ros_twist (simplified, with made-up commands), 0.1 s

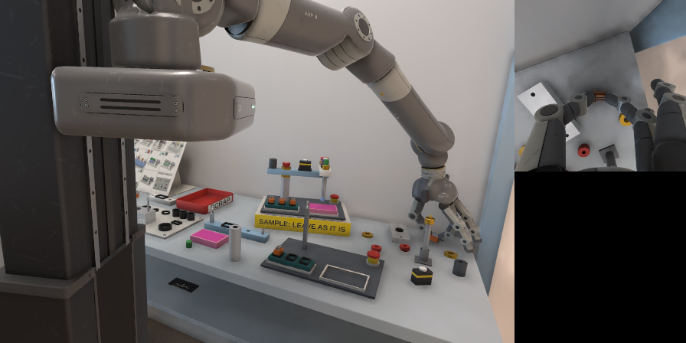R 666 482 33, 21 8 -97, 72 -68 10, 16, tips 0 -22 175, 30 95 176, 0 18 177, -30 95 176. Base. Camera 240 -452 385, -11 97 -21, 99 12 4

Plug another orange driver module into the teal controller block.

twist: {linear: {x: 0.000, y: -0.004, z: -0.021}, angular: {x: 0.00, y: 0.00, z: 0.00}}
gripper: {position: 0.001}
thumb: {thumb_x: 0.000, thumb_y: 0.000, thumb_z: 0.000}
index: {index_x: 0.000, index_y: 0.000, index_z: 0.000}
middle: {middle_x: 0.000, middle_y: 0.000, middle_z: 0.000}
ring: {ring_x: 0.000, ring_y: 0.000, ring_z: 0.000}
cmd_vel: {linear: {x: 0.000, y: 0.000}, angular: {z: 0.00}}
